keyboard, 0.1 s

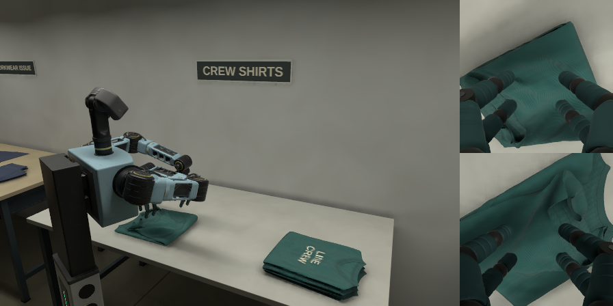R -410 734 1437, -12 98 16, -59 -20 78, 46, tips 18 -31 131, 19 31 131, -19 31 131, -19 -31 131. L -261 733 1545, -13 98 17, 59 21 -78, 45, tips 19 31 131, 19 -31 131, -19 -31 131, -19 31 131. Base. Camera 865, 0 30 95, 100 2 0

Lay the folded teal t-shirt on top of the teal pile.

B -2 0 -1.4
